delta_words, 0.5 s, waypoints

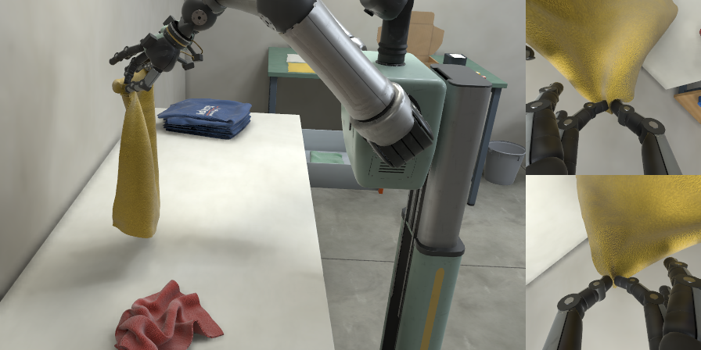R -280 340 1422, -68 73 -1, -38 -36 -85, 0, tips 0 -10 144, 23 78 145, 0 8 145, -23 77 145. L -288 336 1215, -68 73 5, 41 43 -81, 1, tips 0 5 144, 23 -78 145, 0 -13 145, -23 -78 145. Base. Camera 1625, 2 41 91, 100 -5 0

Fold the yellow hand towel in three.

R left 6 away 2 tipnear 13 cw 12 tipright 1t500525486i500500500m500465477r500501500 L left 5 near 2 tipaway 11 ccw 9 tipright 2 close 1t500476485i500500500m500536478r500500500 B500500500
